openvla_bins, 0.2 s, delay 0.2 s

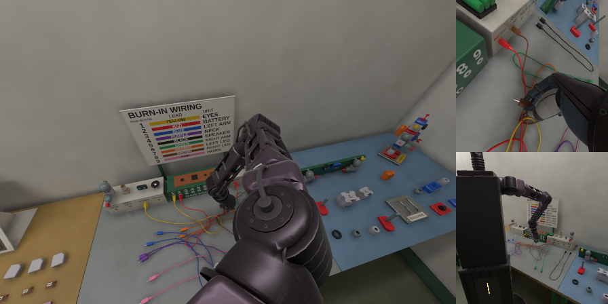R -22 246 771, -37 66 66, 93 18 33, 6, tips 12 29 104, 21 47 106, 5 48 105, -8 36 47, -18 35 43. Base. Head -60 46. Camera 793, 0 -69 -72

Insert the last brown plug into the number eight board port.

126 121 136 130 130 131 0 128 128 128 128 128 128 128 128 128 128 128 128 128 128 128 128 128 128 128 128
